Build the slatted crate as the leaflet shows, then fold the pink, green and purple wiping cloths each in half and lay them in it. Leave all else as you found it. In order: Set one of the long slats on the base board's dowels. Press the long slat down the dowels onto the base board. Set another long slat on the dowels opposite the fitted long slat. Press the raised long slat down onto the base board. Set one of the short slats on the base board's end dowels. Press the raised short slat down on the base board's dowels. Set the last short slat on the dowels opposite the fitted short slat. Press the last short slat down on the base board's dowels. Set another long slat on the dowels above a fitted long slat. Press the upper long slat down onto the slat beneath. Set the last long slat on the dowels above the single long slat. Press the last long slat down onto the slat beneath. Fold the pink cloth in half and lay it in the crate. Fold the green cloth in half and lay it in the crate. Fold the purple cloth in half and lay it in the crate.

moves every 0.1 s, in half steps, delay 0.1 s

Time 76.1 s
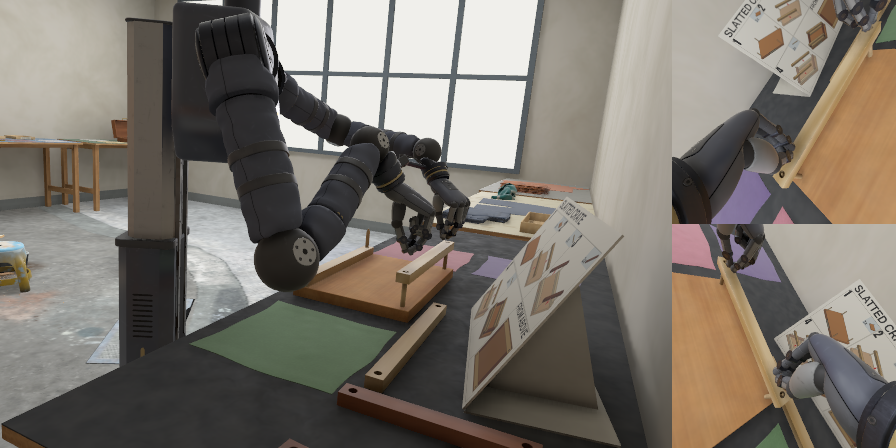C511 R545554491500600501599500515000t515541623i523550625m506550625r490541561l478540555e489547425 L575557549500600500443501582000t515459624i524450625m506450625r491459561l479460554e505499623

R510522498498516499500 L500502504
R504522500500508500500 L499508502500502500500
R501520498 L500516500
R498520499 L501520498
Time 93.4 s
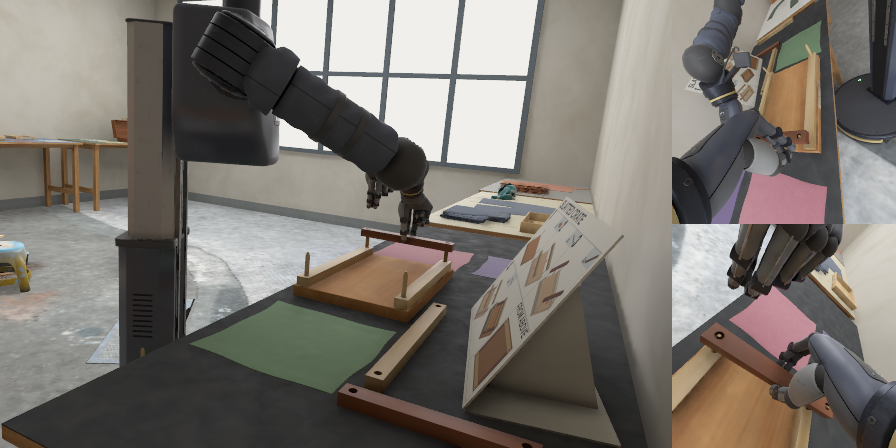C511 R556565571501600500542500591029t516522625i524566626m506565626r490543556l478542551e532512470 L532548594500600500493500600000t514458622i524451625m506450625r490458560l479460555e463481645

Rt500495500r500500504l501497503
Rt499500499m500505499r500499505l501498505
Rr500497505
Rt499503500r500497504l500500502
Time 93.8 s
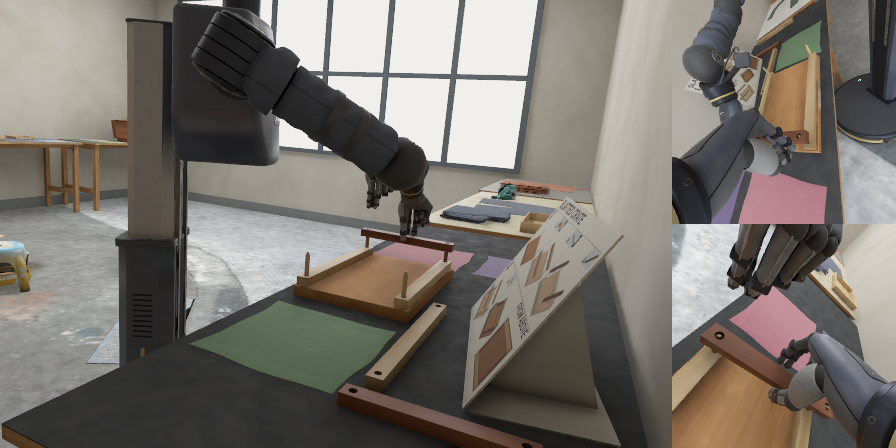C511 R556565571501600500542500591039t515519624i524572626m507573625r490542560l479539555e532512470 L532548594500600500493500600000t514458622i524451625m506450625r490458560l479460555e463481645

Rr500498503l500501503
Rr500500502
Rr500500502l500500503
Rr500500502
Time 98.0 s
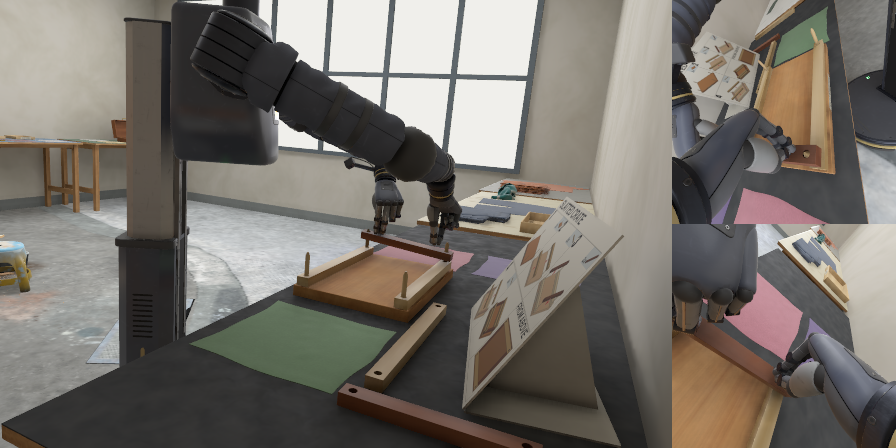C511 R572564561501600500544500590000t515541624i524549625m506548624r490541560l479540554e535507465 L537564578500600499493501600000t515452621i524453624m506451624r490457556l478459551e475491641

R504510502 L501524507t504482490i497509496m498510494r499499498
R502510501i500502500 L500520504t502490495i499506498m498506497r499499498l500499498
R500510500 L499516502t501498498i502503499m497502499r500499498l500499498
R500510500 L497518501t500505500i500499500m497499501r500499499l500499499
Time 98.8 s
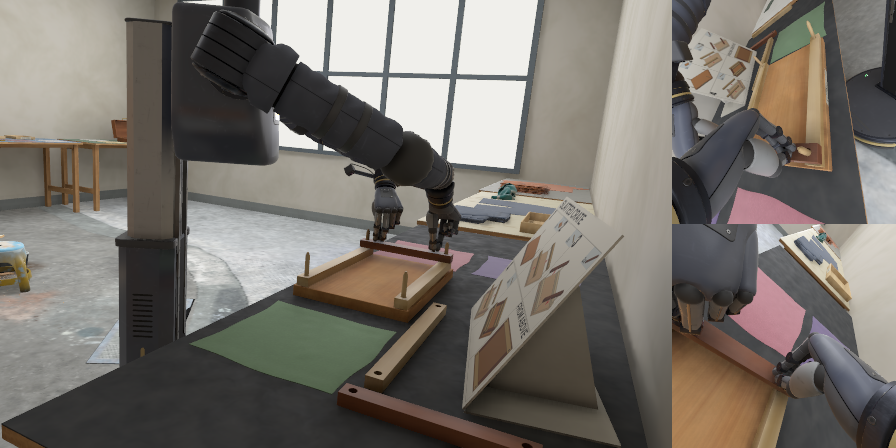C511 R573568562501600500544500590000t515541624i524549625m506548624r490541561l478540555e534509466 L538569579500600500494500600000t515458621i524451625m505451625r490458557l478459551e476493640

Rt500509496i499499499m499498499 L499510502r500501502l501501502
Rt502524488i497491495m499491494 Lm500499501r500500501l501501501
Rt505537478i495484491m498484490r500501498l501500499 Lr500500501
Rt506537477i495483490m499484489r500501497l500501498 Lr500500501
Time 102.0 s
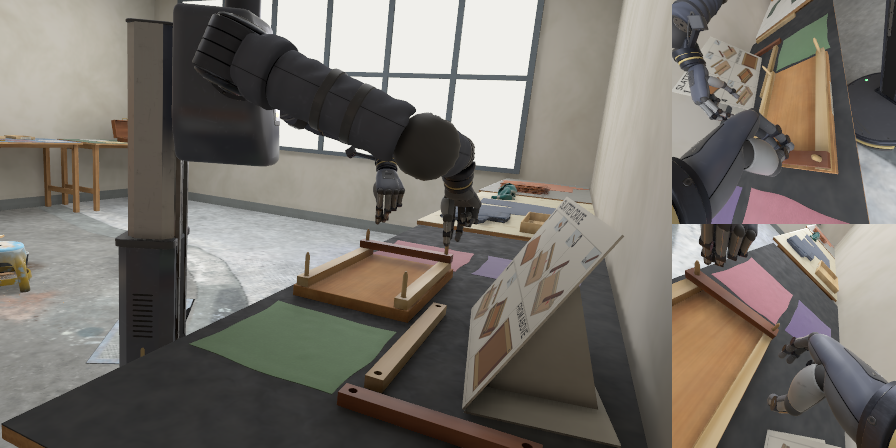C511 R572554517501600500544500590059t514510624i525583626m506583626r490541565l479539560e532501418 L537553578500600500494500600000t516451618i526450625m504456622r490458557l478459553e473488642

R501498382t501502501i499499500r500499501 L500476500i499498501r500500499
R500500384 L500482500r500501502l500501501
R500500388 L500488500r500501503l500501502
R502498400 L500494500t497514503i500499500m501496502r500502510l501503508
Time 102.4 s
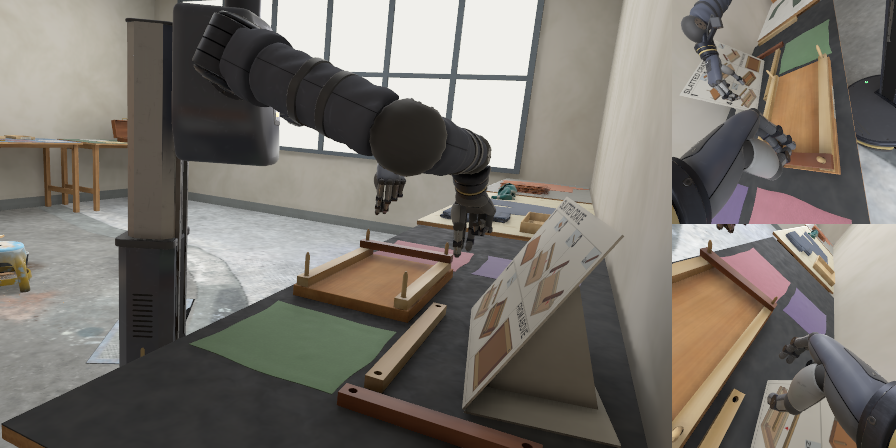C511 R572553491500600500544500590057t515511624i524582626m506583625r490540566l479539560e521498398 L537548578500600500494500600000t516457619i525448626m505453624r490458557l478459552e473487642

R500500428e467480457 L500498500t498511502i499500500
R500500456 Lt499508502
R502500481 Lt500502502i500501500l500500502
hold
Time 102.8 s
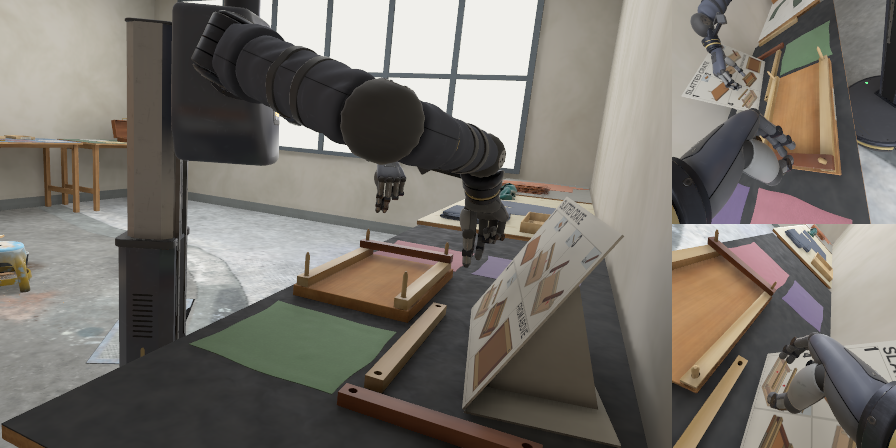C511 R572553477500600500544500590056t515512625i523582626m506583625r490540566l479539560e515495392 L537548578500600500494500600004t513468621i525447626m506450626r490460566l479461559e473486642

Li500501500
R500500500 Lt501498501
Li499501500
Lt501498501
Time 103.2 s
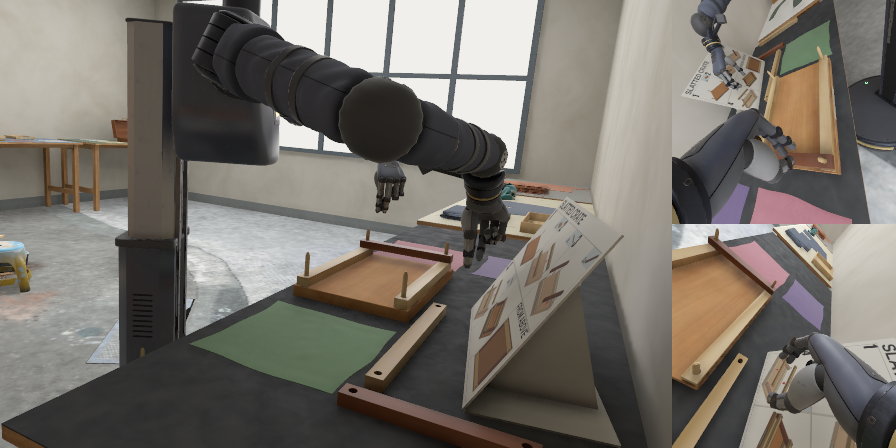C511 R572553477500600500544500590056t515512625i523582626m506583625r490540566l479539560e515495392 L538548578500600500494500600004t514468623i525449626m506450626r490459566l479461560e473486642

R498500499 Lt501497501
Lt501496501
Lt501495501
Lt500494500i500499500
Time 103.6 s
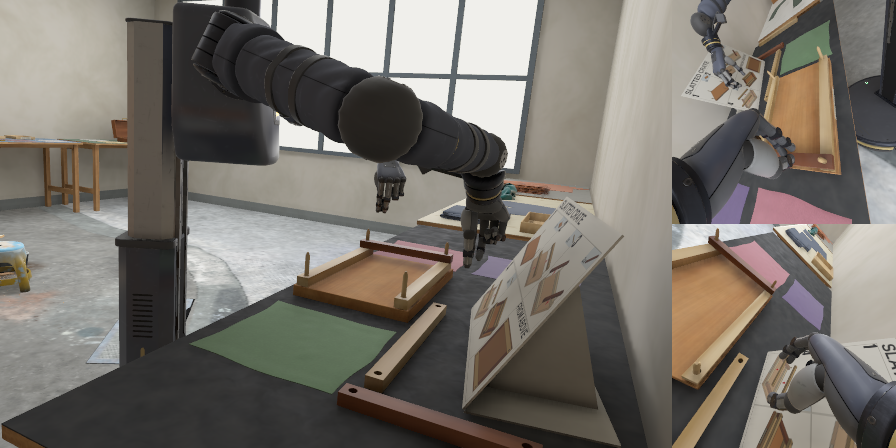C511 R572553477500600500544500590056t515512625i523582626m506583625r490540566l479539560e515495391 L538548578500600500494500600000t515465624i524450626m506450626r490459566l479461560e473486642

Lt500493500
Lt501491497i499503499m500503498r500500499l500500499
Lt501488496i499503499m500504497r500500497l501500497 B497500500
Lt501496498i500500499m500501499 B485500500
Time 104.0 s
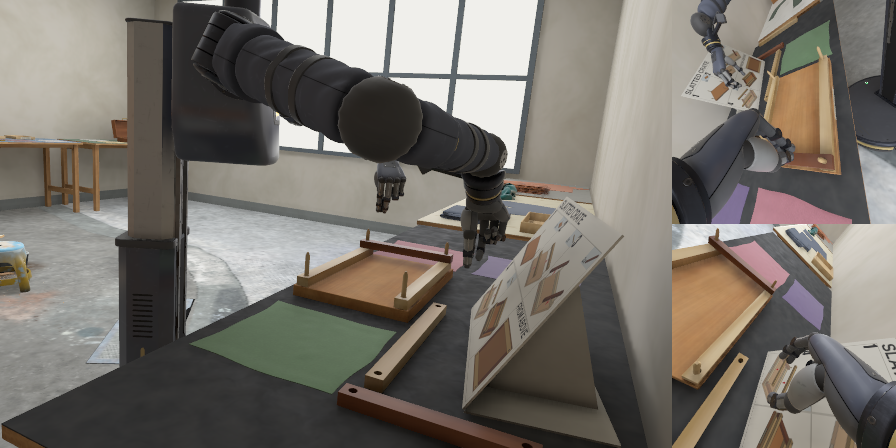C511 R572553477500600500544500590056t515512625i523582626m506583625r490540566l479539560e515495391 L538548578500600500494500600000t515460625i523452625m506450626r490459566l479461560e473486642

Li500500499r500500497 B469500500
Li500501499l500499499 B457500500
Lt500496499m500502499r500499498l500499499 B451500500
Ll500499499 B452500500
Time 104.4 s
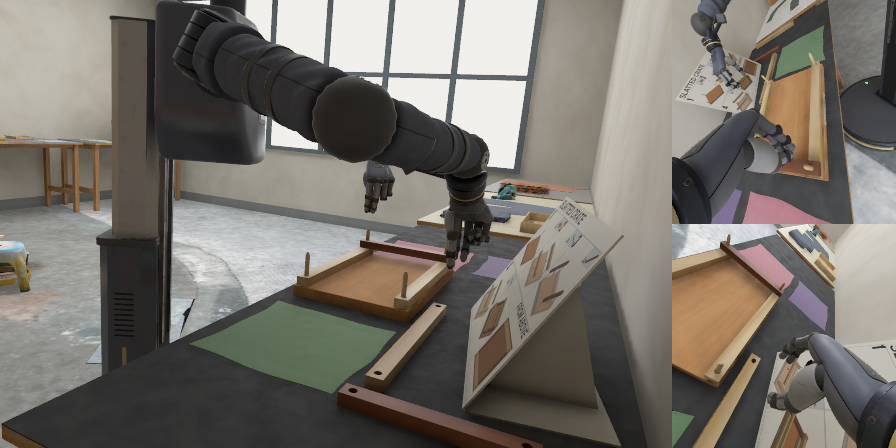C511 R557553476500600500544500590056t515512625i523582626m506583625r490540566l479539560e498495390 L523548577500600500494500600000t515459624i524450625m506450625r490459563l479461557e455486641

Ll500499499 B460500500
Lr499500499 B474500500
Ll500500499 B489500500
hold
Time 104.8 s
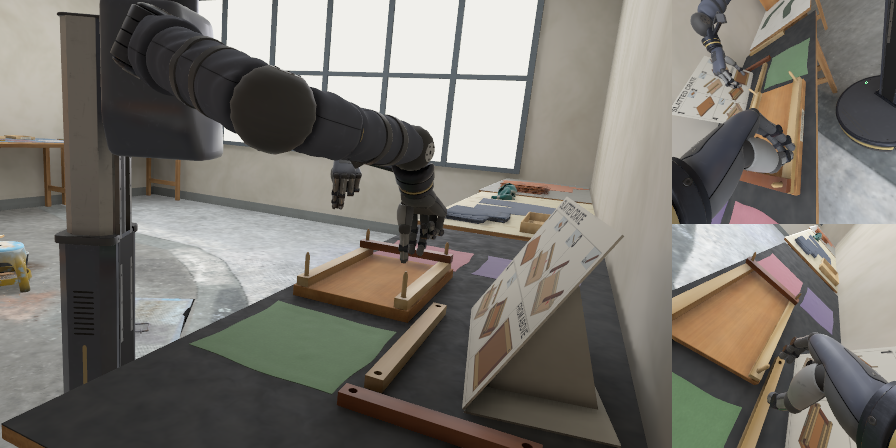C511 R541552475501600500544500590056t515512625i523582626m506583625r490540566l479539560e486495390 L507547576501600500494500600000t515459624i524450625m506450625r490459561l479460555e443486640

hold
hold
hold
R496498498
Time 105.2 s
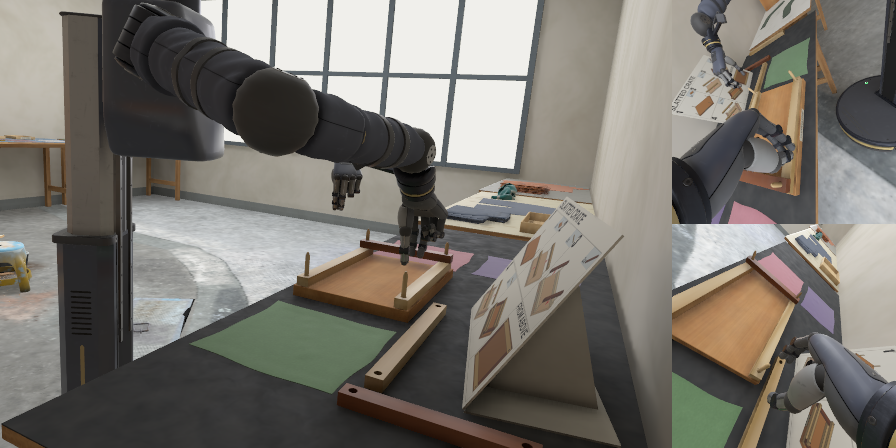C511 R542553475500600500544500590056t515512625i523582626m506583625r490540566l479539560e485495390 L508548576500600500494500600000t515459624i524450625m506450625r490459561l479460555e443486640

R500502485 L498500499
R502504466 L499500497
R499508438 L497498497
R497510411 L495496498
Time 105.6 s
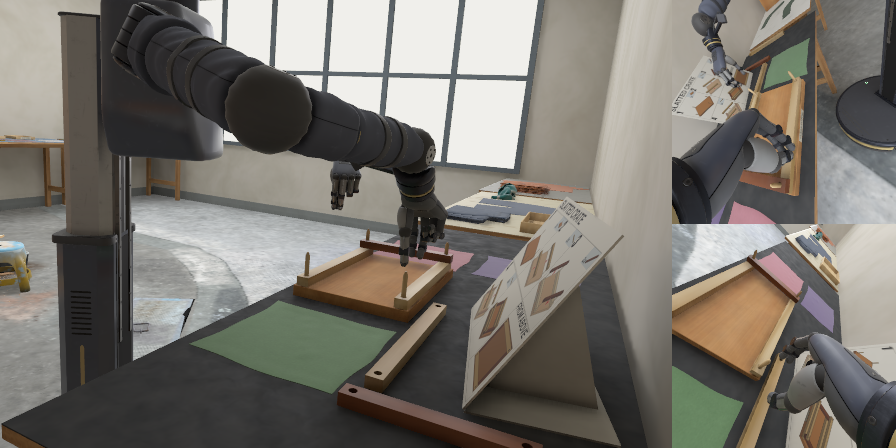C511 R542554470500600500544500590056t515512625i523582626m506583625r490540566l479539560e481494386 L508548576500600500494500600000t515459624i524450625m506450625r490459561l479460555e443486640

R498510394 L495498498
R498512387
R499512385
R499512385
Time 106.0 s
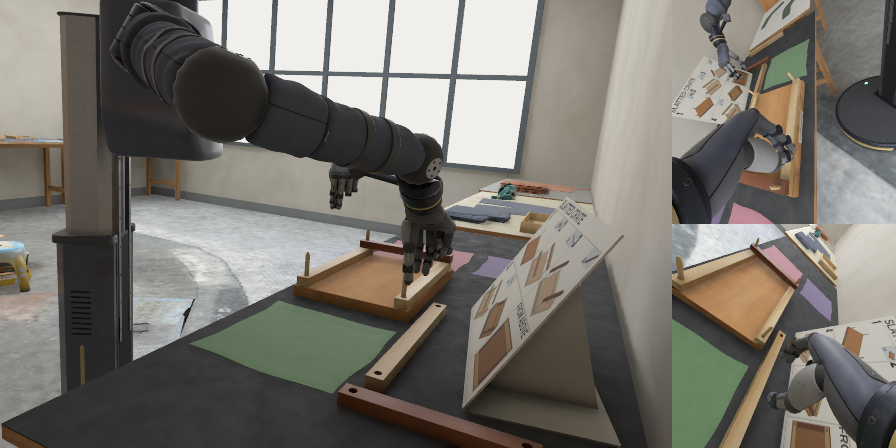C511 R541556449500600500544500590056t515512625i523582626m506583625r490540566l479539560e472492379 L507548576500600500494500600000t515459624i524450625m506450625r490459561l479460555e443486640

R499514385
R499514385e467482481
R499512385
R499512385
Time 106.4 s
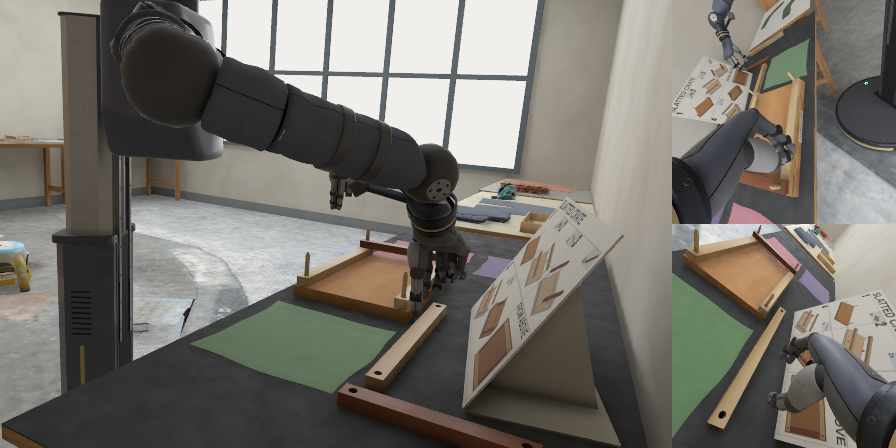C511 R540559424500600500544500590056t515512625i523582626m506583625r490540566l479539560e462488373 L507548576500600500494500600000t515459624i524450625m506450625r490459561l479460555e443486640

R497514385
R500516388
R500534408
R498552436
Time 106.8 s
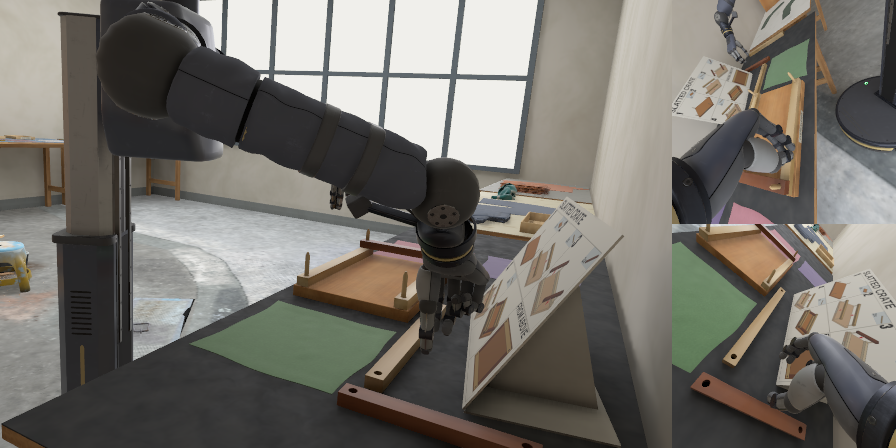C511 R540562398500600500544500590056t515512625i523582626m506583625r490540566l479539560e458488372 L507548576500600500494500600000t515459624i524450625m506450625r490459561l479460555e442486640

R500550467
R500538491
R500520500
hold
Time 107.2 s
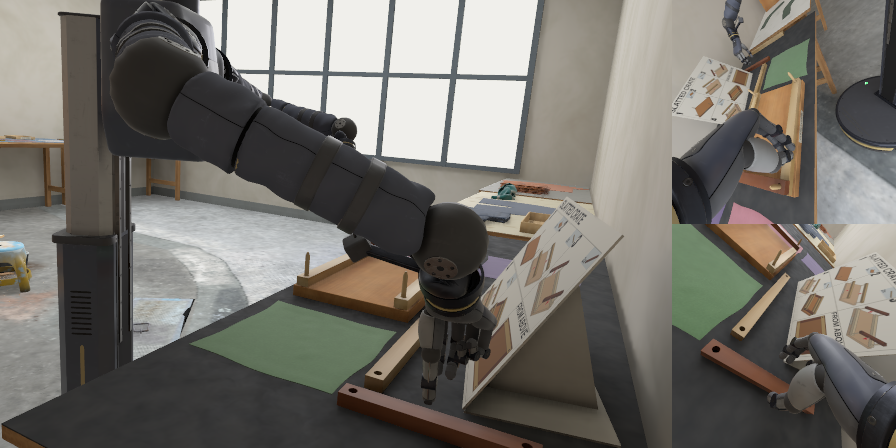C511 R540572389500600500544500590056t515512625i523582626m506583625r490540566l479539560e461493373 L507548576500600500494500600000t515459624i524450625m506450625r490459561l479460555e442486640

hold
hold
R500508500t500503500i500496500m500496500
R500516500t500504500m500495500
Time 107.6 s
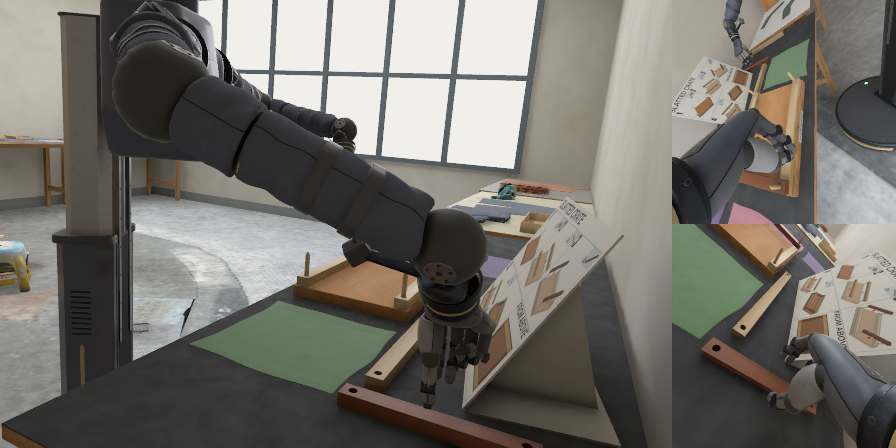C511 R540573389500600500544500590055t515512625i523582626m506582625r490540566l479539560e461493374 L507548576500600500494500600000t515459624i524450625m506450625r490459561l479460555e443486640

R500524500t500504500i500495500m500495500
R501530498t500504500i500495500m500495500e514510508
R500534500t500504500i500494500m500495500
R503532499t500504500i500494500m500495500
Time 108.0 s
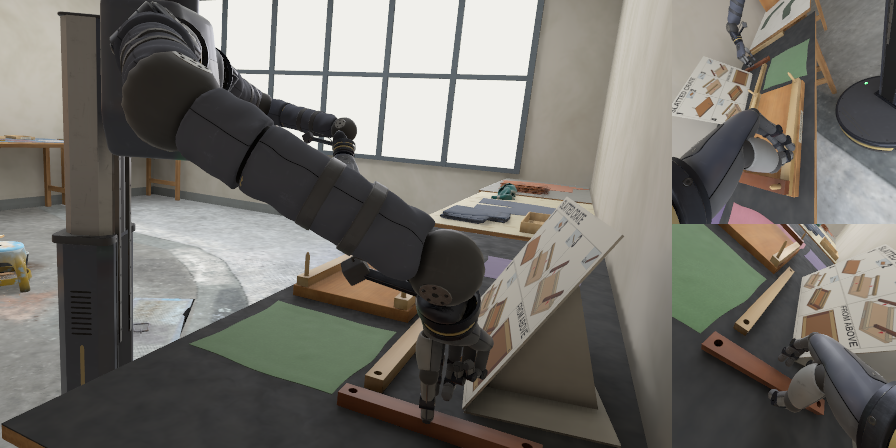C511 R540579389500600500544500590044t515517625i523575626m506575625r490540566l479539560e463496375 L507548576500600500494500600000t515459624i524450625m506450625r490459561l479460555e443486640

R500528500t500504500i500494500m500495500
R500518500t500504500i500494500m500495500
R500508500t500505500i500494500m500495500
Rt500505500i500494500m500495500
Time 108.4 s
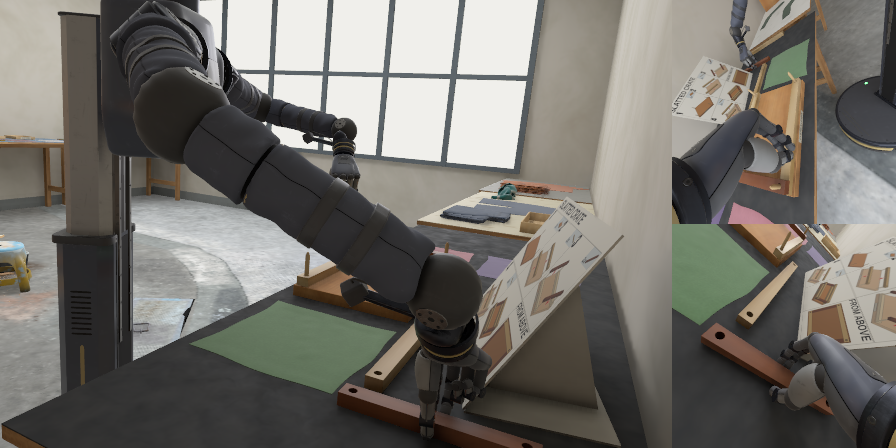C511 R540584389500600500544500590034t515521625i523569626m506570625r490540566l479539560e464498377 L507548576500600500494500600000t515459624i524450625m506450625r490459561l479460555e443486640

R500500500t500505500i500494500m500495500
Rt500505500i500499500m500495500
Rt500501500m500495500
R498498499t500504499i500495499m500499499
R498488499t501512497i499491498m500496498r500501498l500500498
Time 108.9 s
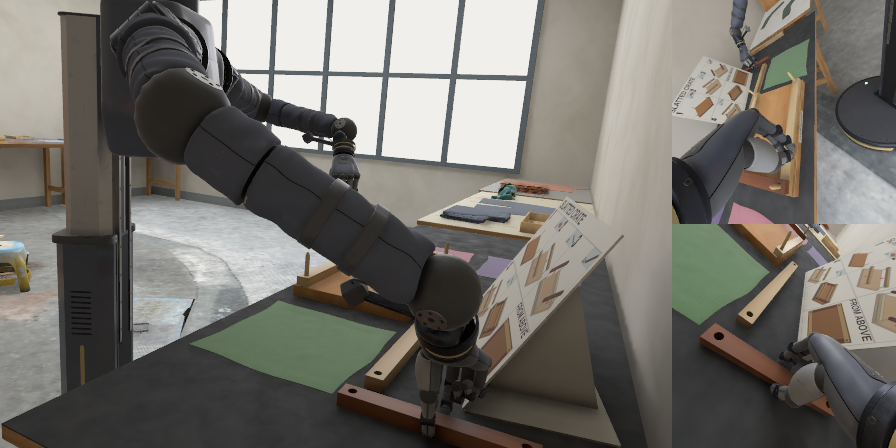C511 R540584389500600500544500590026t515525625i524566626m506565626r490540566l479539560e465499377 L507548576500600500494500600000t515459624i524450625m506450625r490459561l479460555e443486640

R500474500t501520494i499488497m500492496r500500497l500500497
R502454501t502522493i498489496m499491496l501500497
R500440500i498488496m499490496r500500497l501500497
R500448500r500500497
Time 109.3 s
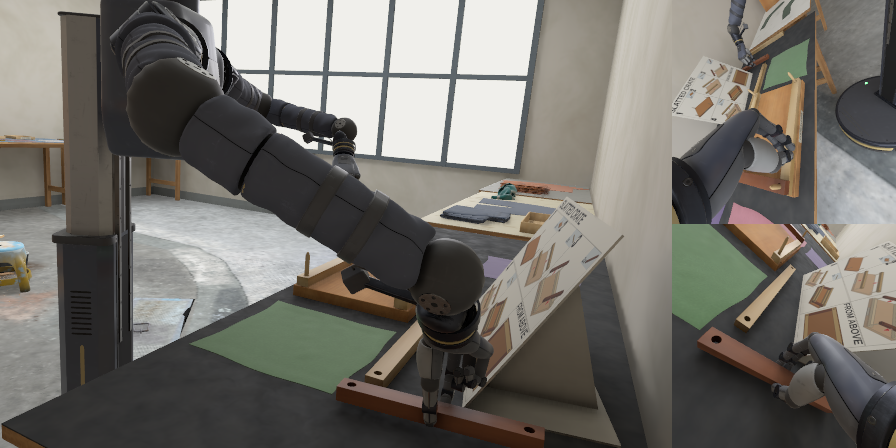C511 R540578389500600500544500590023t515526624i524563626m507565625r491540563l479539557e463496375 L507548576500600500494500600000t515459624i524450625m506450625r490459561l479460555e443486640

R500466500l500500498
R500482500r499500497l500500498
hold
Rt503521494r500501497l500501498
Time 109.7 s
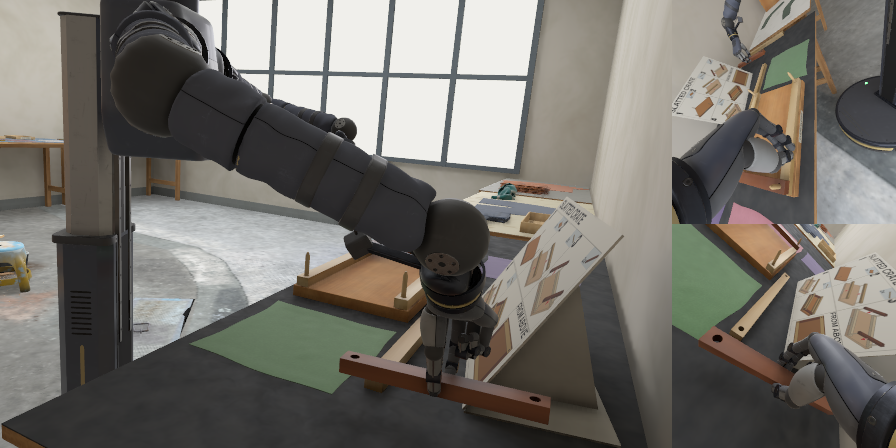C511 R540570389500600500544500590023t515526624i524563626m506564625r490540560l479539554e461492373 L507548576500600500494500600000t515459624i524450625m506450625r490459561l479460555e443486640

hold
R499498502
R500482500r499501498l500501498 L498500495
R500460500 L499500488
R498428504 L496500479500502500500
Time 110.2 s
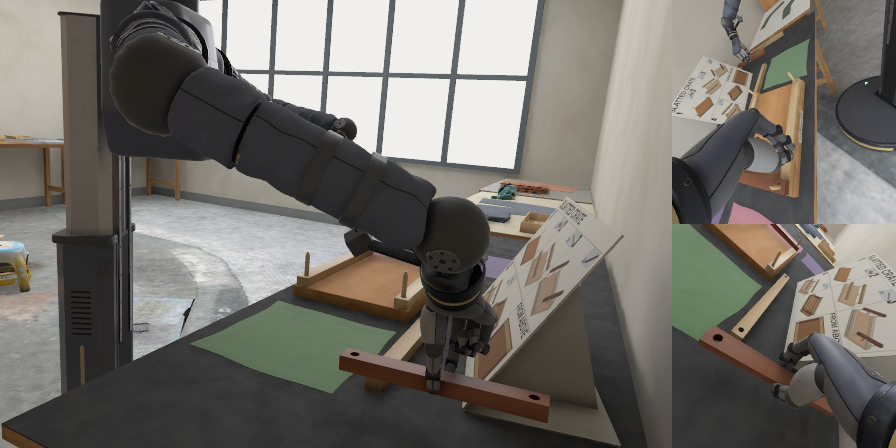C511 R540567389500600500544500590023t515526624i524563626m506564625r490541557l479541552e460490372 L507548575500600500494500600000t515459624i524450625m506450625r490459561l479460555e443486640

R496404514r500502499l500501499 L494498469500504500500
R488420551 L493498457500506500500
R478450591 L493500448500506500500
R475478614 L493500442500508500500
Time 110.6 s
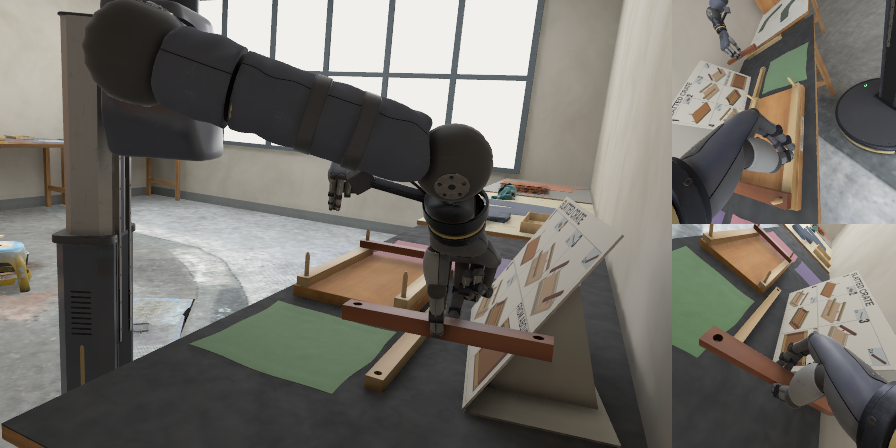C511 R539552394500600500544500590023t515526624i524563626m506564625r490543556l478542551e455484370 L506547569500600500496500600000t515459624i524450625m506450625r490459561l479460555e446488639

R473494622e495492498 L493500438500508500500
R471500623e508494501 L492500435500508500500
R471498623e515504505 L490500434498508499500
R471500623 L490500434498508499500
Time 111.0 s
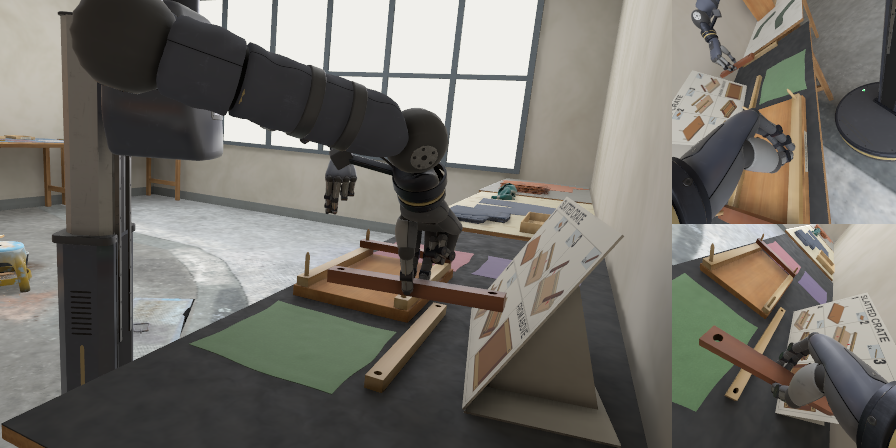C511 R532549424500600499544501590023t515526624i524563626m506564625r490543556l478542551e455483370 L504548553500600500503500600000t515459624i524450625m506450625r490459561l479460555e456494635

R473500624 L490500434500508500500
R473500624 L492500435500508500500
R473500624 L492500435500508500500e547514469
R471498623 L492498435500510500500e548512467
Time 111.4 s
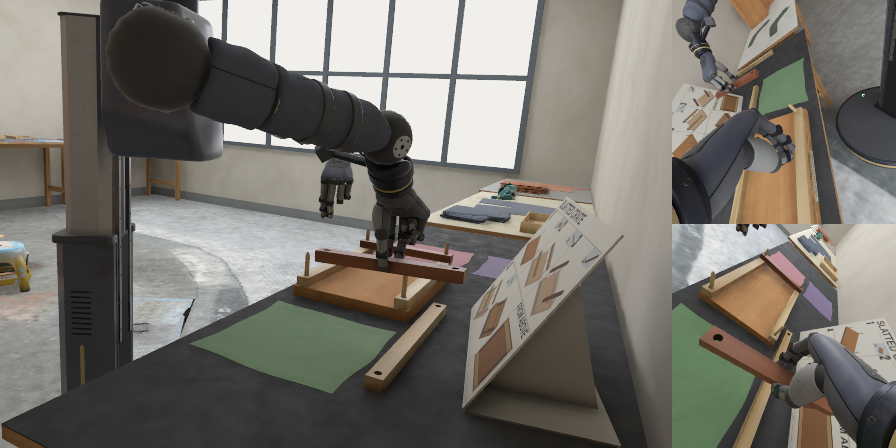C511 R527549451500600500544500590023t515526624i524563626m506564625r490543556l478542551e465488374 L501548538500600500510500600000t515459624i524450625m506450625r490459561l479460555e466498628

R471498623 L491498437498510499500e544516465
R471500623 L490500439498508499500e543516463
R472500619 L492500444500506500500
R476510606 L494500455500504500500
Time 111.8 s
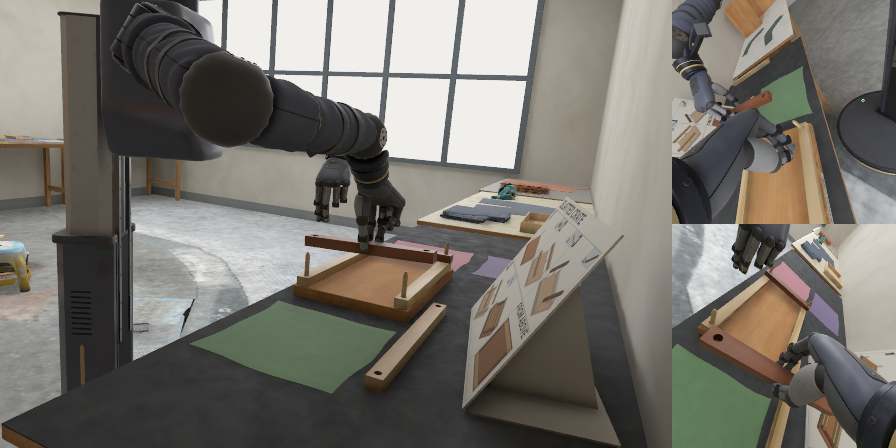C511 R521549475500600500544500590023t515526624i524563626m506564625r490543556l478542551e477495382 L499548526500600500516500599000t515459624i524450625m506450625r490459561l479460555e474501621

R481522586 L494500464500504500500
R489532548 L496500476
R493534515 L498500486500502500500
R498522499
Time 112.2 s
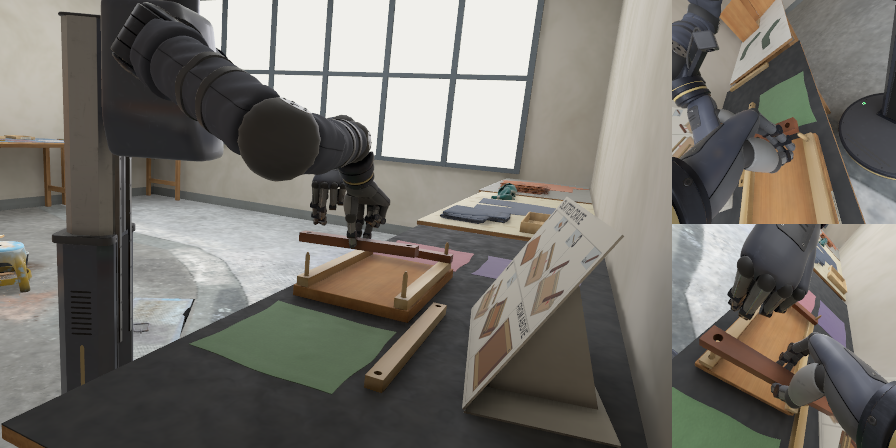C511 R518555494500600500544501590023t515526624i524563626m506564625r490543556l478542551e487504395 L498548518500600500519500598000t515459624i524450625m506450625r490459561l479460555e480503615

L499498497
hold
hold
R500500500
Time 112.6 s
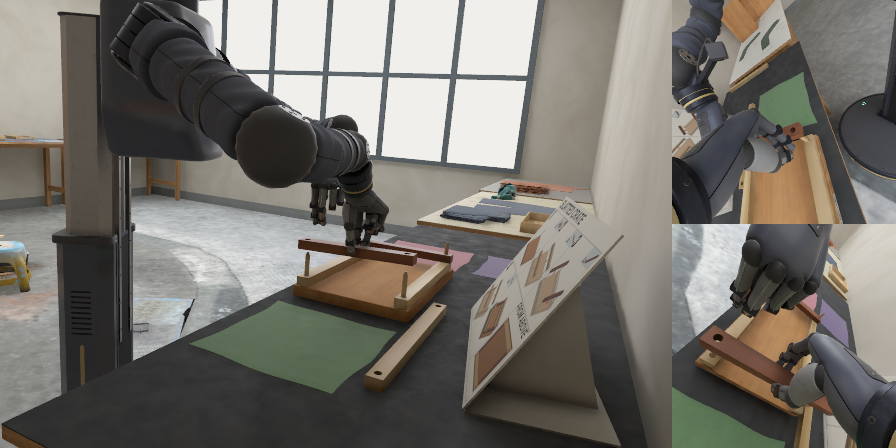C511 R518556494500600500544500590023t515526624i524563626m506564625r490543556l478542551e486505395 L498548517500600500519500598000t515459624i524450625m506450625r490459561l479460555e480503615

R500502500
R500506500501500503500
R502508501503502503500
R501510503503502503500
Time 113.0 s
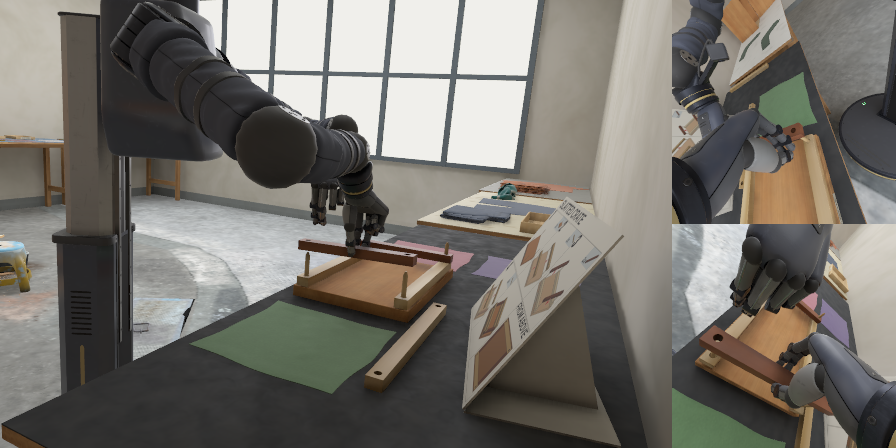C511 R518557494499600501544500590023t515526624i524563626m506564625r490543556l478542551e486506395 L498548517500600500519500598000t515459624i524450625m506450625r490459561l479460555e480503615

R499510502
R500510500
R500512500
R500512500
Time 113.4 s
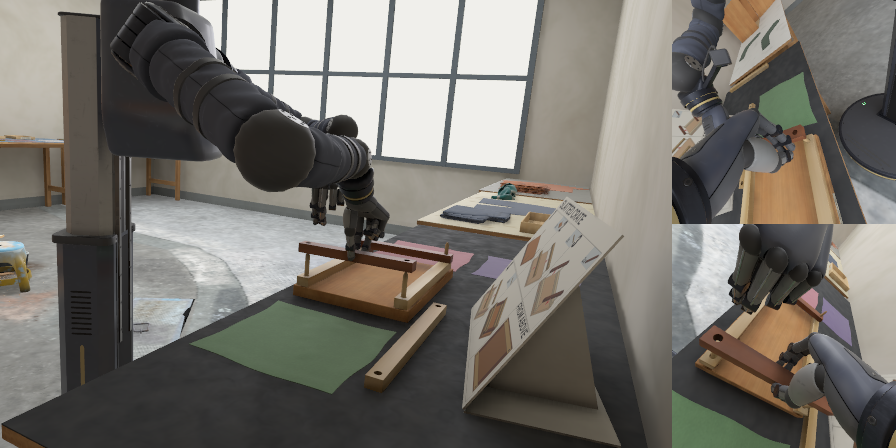C511 R518560494498600502545500589023t515526624i524563626m506564625r490543556l478542551e486507395 L498548517500600500519500598000t515459624i524450625m506450625r490459561l479460555e480503615

R500510500
R500510500
R500510500
R500510500
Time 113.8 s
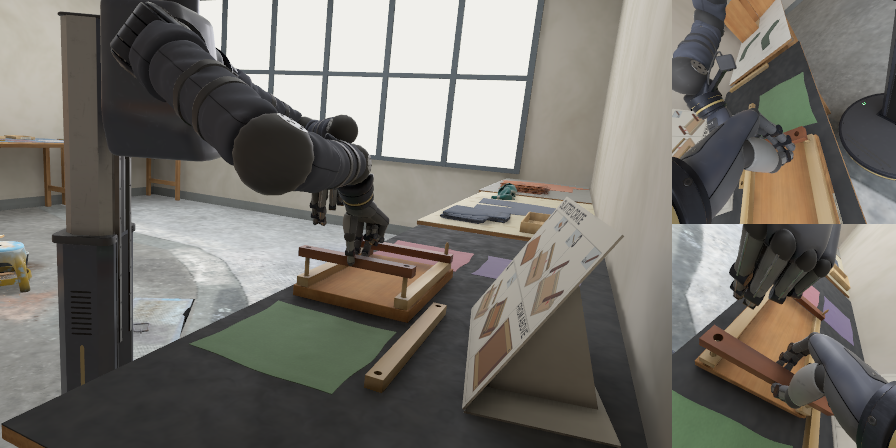C511 R518562494498600502545500589023t515526624i524563626m506564625r490543556l478542551e485507395 L498548517500600500519500598000t515459624i524450625m506450625r490459561l479460555e480503615

R500510500
R498508499
hold
hold
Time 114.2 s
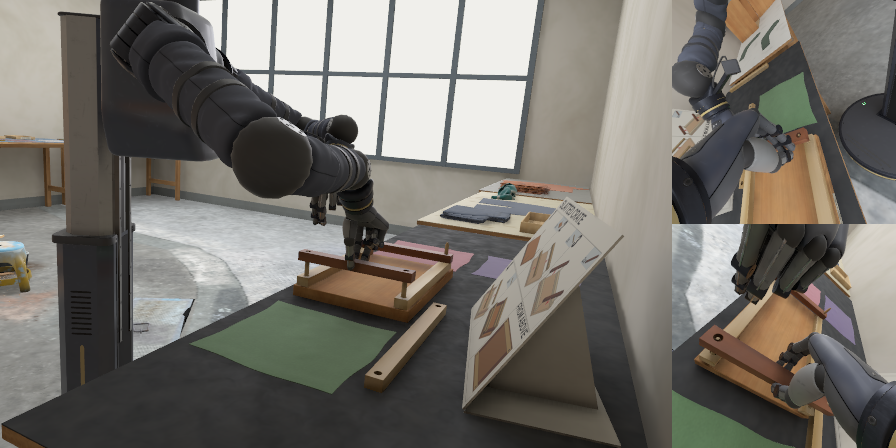C511 R518564494498600502545500589023t515526624i524563626m506564625r490543556l478542551e485508396 L498548517500600500519500598000t515459624i524450625m506450625r490459561l479460555e480503615

hold
Rt501511498i499493499m500496499
Rt501500500i500499500m500499500
Rt500499500i500502500m500501500
Rt500498500i500503500m500503500
R500500500t500497500i500504500m500504500
Rt500495500i500508500m500507500r500499502l500499501
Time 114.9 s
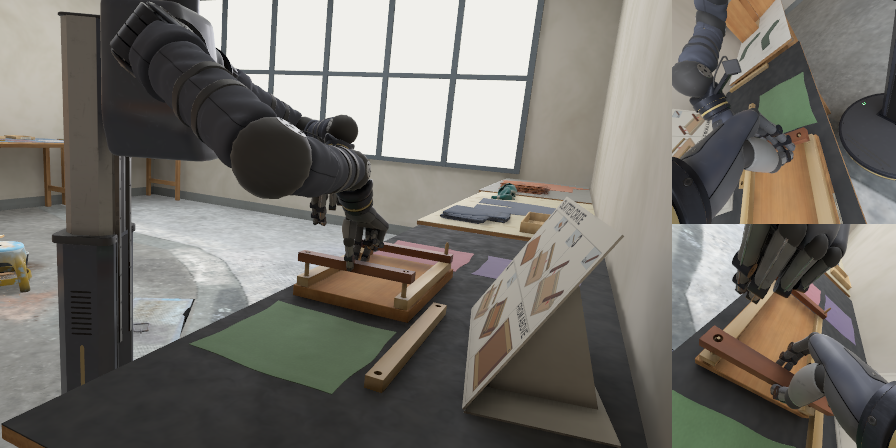C511 R518564494498600502545500589029t515523625i524567626m506567625r490543556l478542551e485508396 L498548517500600500519500598000t515459624i524450625m506450625r490459561l479460555e480503615

Ri500507499r500497503l501497503
Rt500499500r500498506l500499504
Rr500499504l500499503
Rr500500503l501500506
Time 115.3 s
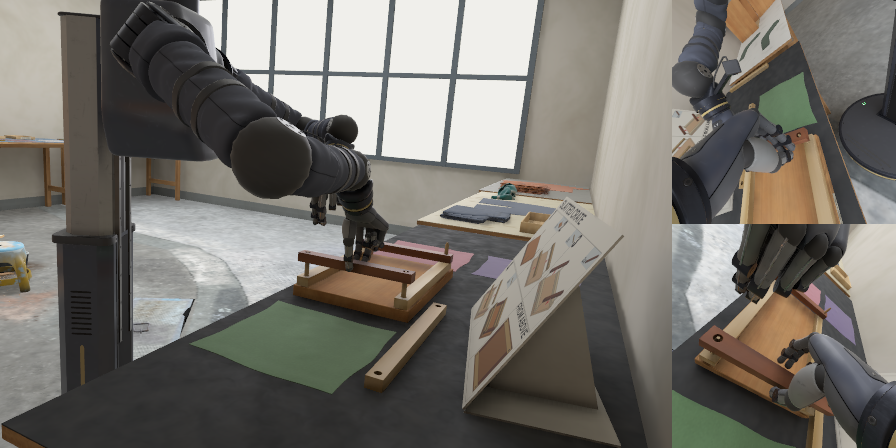C511 R518564494498600502545500589038t515520624i524573625m506572625r490540560l478540554e485508396 L498548517500600500519500598000t515459624i524450625m506450625r490459561l479460555e480503615

Rr500500502
Ri500499500r500500502
Rr500500502
Rr500500502
R500490500r500500502
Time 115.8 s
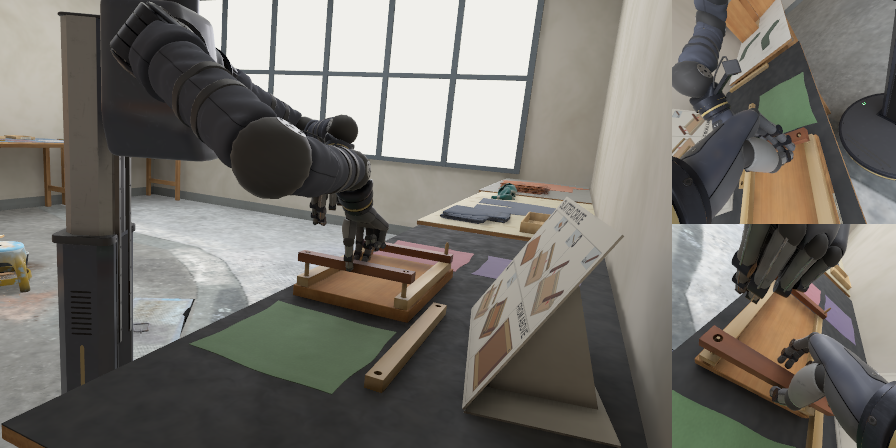C511 R518564494498600502545500589037t515520625i524573625m506573625r490541564l479540559e485508396 L498548517500600500519500598000t515459624i524450625m506450625r490459561l479460555e480503615

R500474500r500500502
R500462500e509478495
R500460500
R497468501499500502500
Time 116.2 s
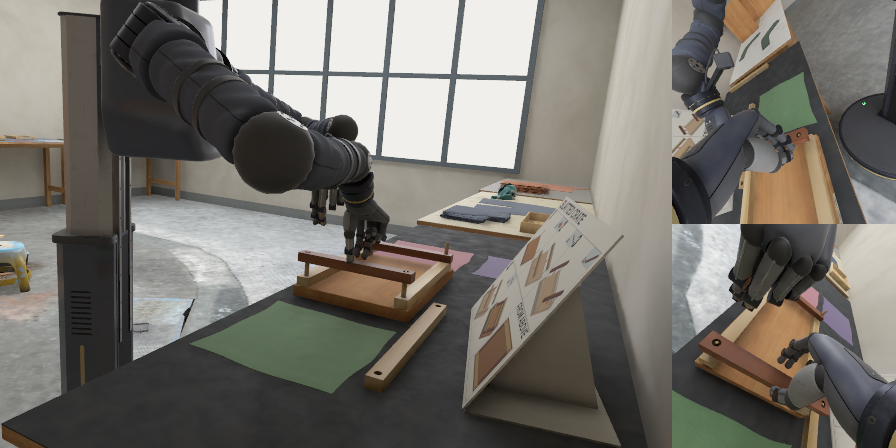C511 R518558494498600502545499589037t515520625i524573625m506573625r490540566l479540559e486505395 L498548517500600500519500598000t515459624i524450625m506450625r490459561l479460555e480503615

hold
R500498500
R500500500
hold
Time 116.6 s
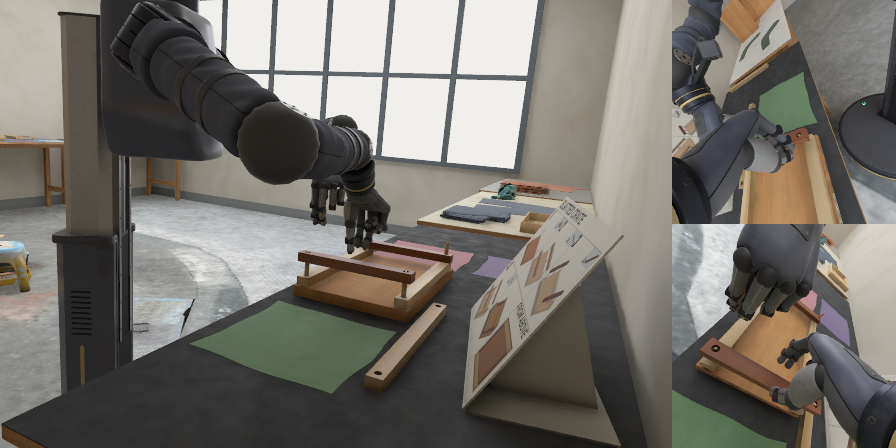C511 R518555494497600501545500589037t515520625i524573625m506573625r490540566l479540559e487504395 L498548517500600500519500598000t515459624i524450625m506450625r490459561l479460555e480503615

R503500499t500506500i500496500m500495500 L499500497
R506500496 L501502494
R514502493i500496500m500495500 L501506487
R523502488501500498500t500505500i500496500m500495500 L503510479
R529502485t500505500i500496500m500495500 L504512471
